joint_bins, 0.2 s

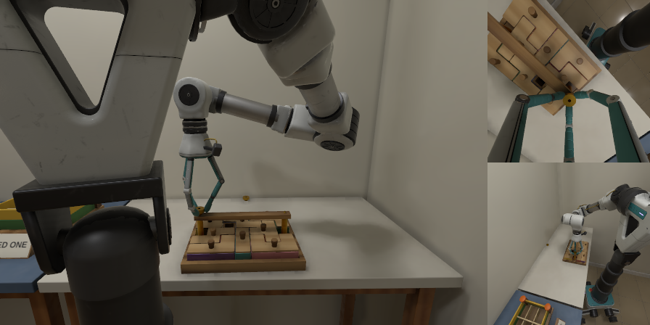R joints 38 49 -53 133 -119 106 160, 295 -143 113, 0 0 -100, 3 100 0, 21, tips 0 -15 199, 15 10 199, -15 9 199. Torso joints 499. Base. Camera -301 -80 382, 93 -29 -24, -30 -95 -1

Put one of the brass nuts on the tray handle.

130 131 126 128 130 124 110 12 129 119 130 142 134 132 114 136 133 128 128 128 128
